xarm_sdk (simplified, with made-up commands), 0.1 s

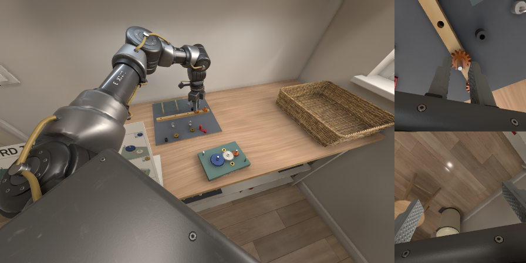R 402 -338 1071, -1 0 -100, 96 29 0, 110. L 630 387 897, -1 0 -100, 99 14 0, 24. Base. Head 33 49. Camera 116 43 1391, 55 36 -75, 55 -83 0
right.set_servo_cartesian([402.5, -338.5, 1071.1, -179.7, -0.2, 106.7])
right.set_gripper_position(850)
left.set_servo_cartesian([629.5, 387.2, 896.5, -179.7, -0.3, 98.3])
left.set_gripper_position(189)
base.move(0.0, 0.0, 0.0)
head.move(33.4, 48.9)

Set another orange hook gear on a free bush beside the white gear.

right.set_servo_cartesian([402.3, -338.8, 1071.0, -179.7, -0.2, 106.6])
left.set_servo_cartesian([629.2, 387.0, 892.4, -179.9, -0.2, 98.3])
